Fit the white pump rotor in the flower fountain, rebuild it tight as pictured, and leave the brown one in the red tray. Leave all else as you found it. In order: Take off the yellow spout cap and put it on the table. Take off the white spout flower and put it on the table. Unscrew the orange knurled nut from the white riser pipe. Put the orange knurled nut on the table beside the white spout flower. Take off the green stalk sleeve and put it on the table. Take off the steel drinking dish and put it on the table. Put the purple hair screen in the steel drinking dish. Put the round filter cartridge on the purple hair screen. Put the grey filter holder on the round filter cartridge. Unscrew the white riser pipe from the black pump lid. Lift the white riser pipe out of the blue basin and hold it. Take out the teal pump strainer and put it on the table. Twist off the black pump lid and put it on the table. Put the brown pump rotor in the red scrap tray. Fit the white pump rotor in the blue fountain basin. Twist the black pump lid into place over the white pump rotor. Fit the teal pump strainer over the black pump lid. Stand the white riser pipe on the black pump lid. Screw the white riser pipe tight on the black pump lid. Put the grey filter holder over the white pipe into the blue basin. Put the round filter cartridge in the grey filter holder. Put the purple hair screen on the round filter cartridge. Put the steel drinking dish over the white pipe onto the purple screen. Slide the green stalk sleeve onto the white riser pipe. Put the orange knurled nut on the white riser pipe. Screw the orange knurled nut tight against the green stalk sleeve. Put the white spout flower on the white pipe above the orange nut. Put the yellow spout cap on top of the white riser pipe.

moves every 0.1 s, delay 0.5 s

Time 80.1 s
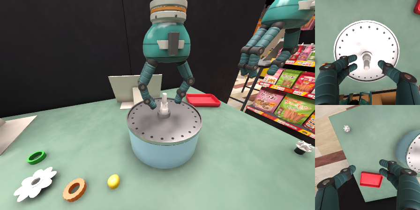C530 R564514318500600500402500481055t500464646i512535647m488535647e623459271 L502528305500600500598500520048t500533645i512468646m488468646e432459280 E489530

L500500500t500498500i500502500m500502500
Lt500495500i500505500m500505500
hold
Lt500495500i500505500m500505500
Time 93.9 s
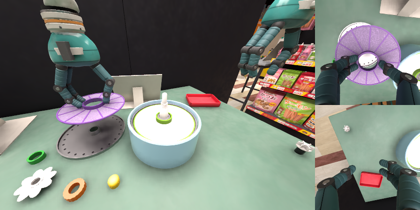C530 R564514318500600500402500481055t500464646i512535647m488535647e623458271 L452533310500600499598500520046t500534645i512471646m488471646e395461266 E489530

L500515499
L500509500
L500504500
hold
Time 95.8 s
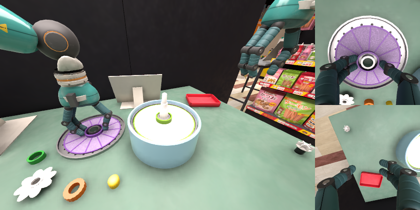C530 R564514318500600500402500481055t500464646i512535647m488535647e623459271 L446556311500600499598500520051t500537645i512469646m488469646e393474264 E489530

L500497500m500499500
L500488500m500502500
L502477500i500500501m500501500
L508467500t500496500i500503500m500503500
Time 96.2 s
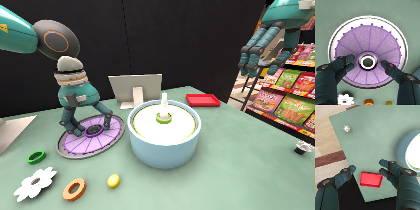C530 R564514318500600500402500481055t500464646i512535647m488535647e623459271 L446556311500600499598500520062t500540645i512462646m488460646e393474264 E489530

L516461498t500499500i500501500m500501500
L525459498t500495500i500504500m500504500
L534461497t500501500i500499500m500502500
L539465496i500499500
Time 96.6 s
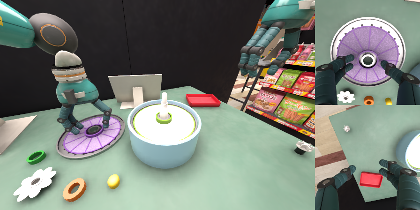C530 R564514318500600500402500481055t500464646i512535647m488535647e623458271 L446553311500600499598500520062t500540645i512462646m488459646e393473264 E489530

L541468496
L543470496
L545473495
L547476495e535485514
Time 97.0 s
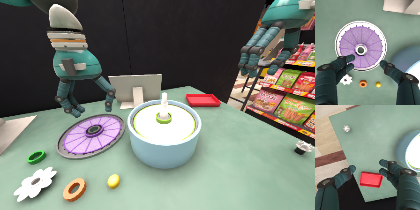C530 R564514318500600500402500481055t500464646i512535647m488535647e623459271 L455536310500600500598500520057t500536645i512464647m488461646e395465266 E489530

L548480495
L549486495
L546496495
L533512496
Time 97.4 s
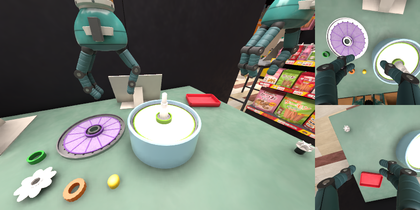C530 R564514318500600500402500481055t500464646i512535647m488535647e623459271 L474522308500600500598500520059t500538645i512463646m488462646e406459272 E489530

L518526498
L507533500
L501532500
L500526500
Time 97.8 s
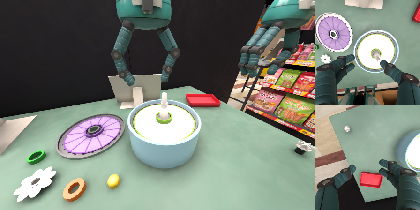C530 R564514318500600500402500481055t500464646i512535647m488535647e623458271 L495514306499600499598501520059t500538645i512463646m488462646e423453278 E489530

L500517500
L500508499
hold
L500500500
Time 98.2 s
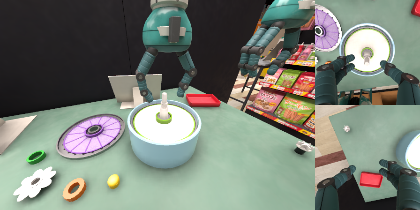C530 R564514318500600500402500481055t500464646i512535647m488535647e623458271 L502525305499600499598501520059t500538645i512463646m488462646e432459281 E489530

hold
L500503501t500499500i500501500m500501500
L500512501501500499500t500495500i500504500m500504500
L500518500t500499500i500501500m500501500
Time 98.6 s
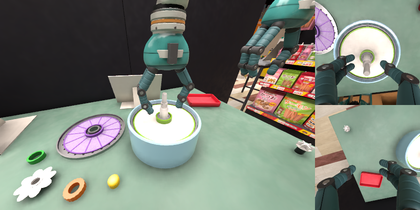C530 R564514318500600500402500481055t500464646i512535647m488535647e623458271 L502532305500600499598500520059t500538645i512463646m488462646e432463281 E489530

L500517500t500494500i500505500m500505500
L500511500t500500501i500501500m500501500
L500505500t500501500m500501500
Lt500502500
Lt500494499i500505500m500505500
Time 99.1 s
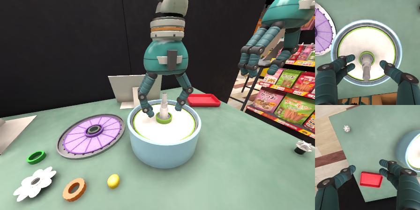C530 R564514318500600500402500481055t500464646i512535647m488535647e623458271 L502535305500600500598500520055t500536645i512464646m488464646e432465281 E489530

Lt500495500
Lt500495500
Lt500495500i500505500m500505500
Lt500495500i500505500m500505500
Lt500498500i500505500
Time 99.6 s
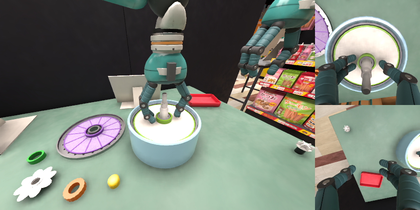C530 R564514318500600500402500481055t500464646i512535647m488535647e623458271 L502539305500600500598499520053t500536646i512466646m488465646e432467281 E489530

Lt500501500i500505500m500504500
Lt500499500i500501500m500501500
Lt500493498i500503499m500503499
Lt500487497i500506499m500506499
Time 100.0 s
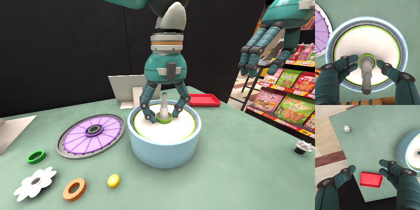C530 R564514318500600500402500481055t500464646i512535647m488535647e623458271 L502539306500600500598500520043t500530645i512470646m488470646e432467281 E489530

Lt500485496i500509498m500509498
hold
Li500510498m500510498
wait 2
L500492500
L500482500
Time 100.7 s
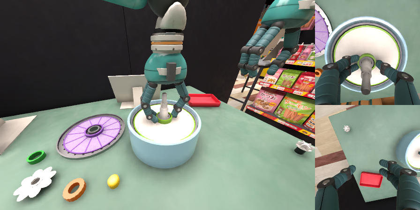C530 R564514318500600500402500481055t500464646i512535647m488535647e623458271 L502539305500600500598500520036t500527645i512474646m488473646e432467281 E489530

L500472500t500491498i500507499m500507499
L500468500
L500467500i500507498
L499467501m500507498
L492470501
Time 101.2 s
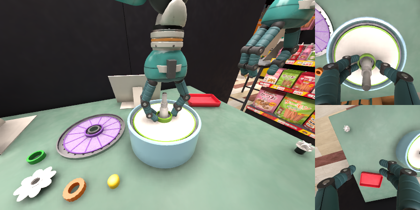C530 R564514318500600500402500481055t500464646i512535647m488535647e623458271 L502536305500600500598500520036t500527645i512474646m488473646e432467281 E489530

L483474501
L469484504
L456495506
L451505506
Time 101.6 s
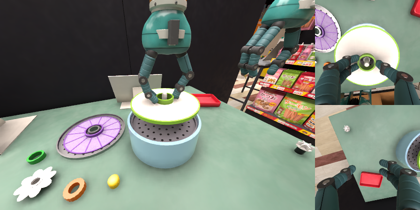C530 R564514318500600500402500481055t500464646i512535647m488535647e623458271 L502523305501600501598499520036t500527645i512474647m488473647e431459280 E489530

L451509506
L453514505
L454519505e467506484
L455524505500501501500
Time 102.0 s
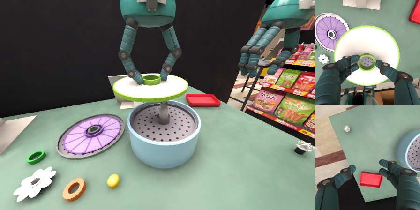C530 R564514318500600500402500481055t500464646i512535647m488535647e623458271 L492513307501600501598499520036t500527646i512474646m488473646e424453279 E489530

L459528505
L464534504
L469538504
L477541503
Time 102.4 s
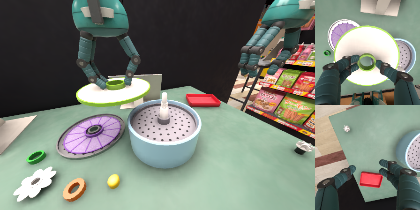C530 R564514318500600500402500481055t500464646i512535647m488535647e623458271 L470518309501600500598499520036t500527646i512474646m488473646e406456272 E489530

L485541502
L492534501t500489497i500508498m500508498
L497526500t500488496i500509498m500509498
L499518500t500489497i500508498m500508498
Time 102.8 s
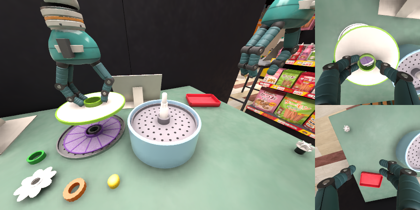C530 R564514318500600500402500481055t500464646i512535647m488535647e623458271 L453532311501600500598499519036t500527646i512474646m488473646e395461266 E489530

L500512500t500491497i500507498m500507498
L500506500
hold
Lt500489497i500508498
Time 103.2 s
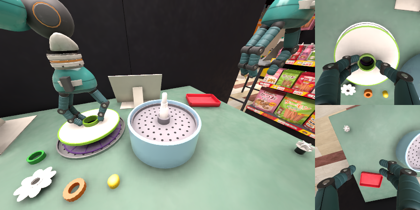C530 R564514318500600500402500481055t500464646i512535647m488535647e623458271 L447548312500600500598500519036t500527646i512474646m488473646e392470264 E489530

Lt500488497m500509498
L500500500t500486496i500510498m500510498
hold
hold
hold
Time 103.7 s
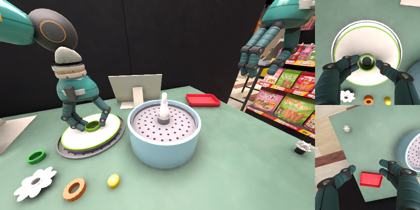C530 R564514318500600500402500481055t500464646i512535647m488535647e623458271 L447552312500600501598500519036t500527645i512474646m488473646e393473264 E489530

hold
L500500500
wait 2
Lt500488497i500509498
Lt500494499i500505499m500505499
Lt500501500i500499500m500499500
Lt500501500i500498500m500498500
Lt500503500i500497500m500497500
Lt500503500i500496500m500496500
Lt500506500i500494500m500494500
Li500494500
Li500495500
Li500496500
hold
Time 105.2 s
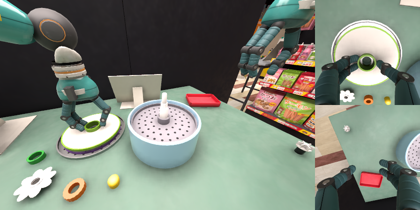C530 R564514318500600500402500481055t500464646i512535647m488535647e623458271 L447552312500600500598500519041t500529645i512472646m488471646e393473264 E489530

L500495500
L500486500t500499500m500500501
L506476499t500498500i500501500m500501500
L515468498t500493499i500505500m500505500
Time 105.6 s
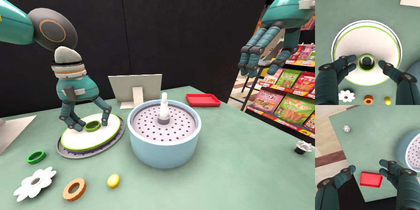C530 R564514318500600500402500481055t500464646i512535647m488535647e623458271 L447552312500600500598500519051t500534645i512466646m488466646e393473264 E489530

L524464497t500498500i500501500m500502500
L533466496t500494499i500505500m500505500
L539468496t500503500i500501500m500499500
L541470495m500499500
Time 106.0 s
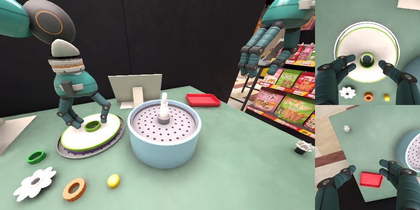C530 R564514318500600500402500481055t500464646i512535647m488535647e623458271 L447548312500600501598500519052t500534645i512464646m488465647e392472263 E489530

L543471495
L543473495
L544476495
L546478495
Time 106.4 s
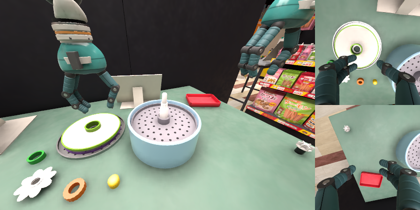C530 R564514318500600500402500481055t500464646i512535647m488535647e623458271 L459533310500600501598500519044t500529645i512468646m488469646e396465267 E489530

L547484495
L548490494
L537504495e532499507
L521521498
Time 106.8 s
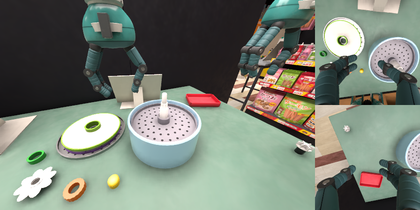C530 R564514318500600500402500481055t500464646i512535647m488535647e623458271 L478520308500600501598500519048t500533645i512468646m488468646e409459274 E489530

L508531500500500499500
L502533500
L500529500
L500522500
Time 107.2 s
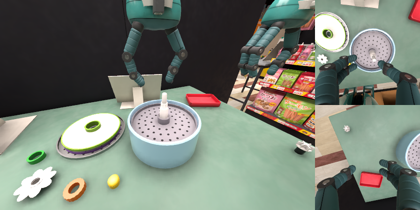C530 R564514318500600500402500481055t500464646i512535647m488535647e623458271 L499515306500600500598500519048t500533645i512468646m488468646e426455279 E489530

L500514500
hold
L500501500
L500500500
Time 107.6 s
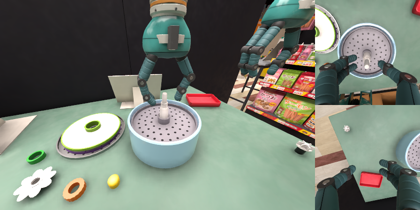C530 R564514318500600500402500481055t500464646i512535647m488535647e623458271 L502528305500600500598500519048t500533645i512468646m488468646e431461281 E489530

Li500501500m500501500
L500506500t500498500
L500515500t500493499i500506499m500506499
L500518499500500501500t500498500i500502500m500502500
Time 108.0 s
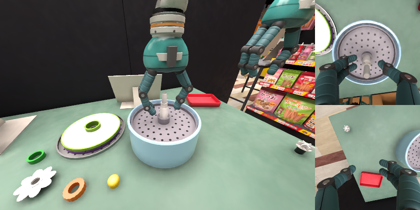C530 R564514318500600500402500481055t500464646i512535647m488535647e623458271 L502533305500600500598499519048t500533645i512468646m488468646e432465281 E489530

L500515499t500492499i500507499m500507499
L500509500t500501501i500499501m500500501
Lt500502501
hold
L500500500t500496500i500505500m500505500
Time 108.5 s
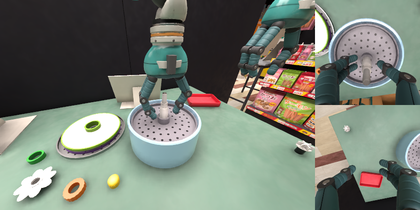C530 R564514318500600500402500481055t500464646i512535647m488535647e623458271 L502537305500600500598500519042t500529645i512471646m488471646e432467281 E489530

Lt500495500
Lt500495500m500506500
Lt500495500i500505500m500505500
Lt500495500i500505500m500505500
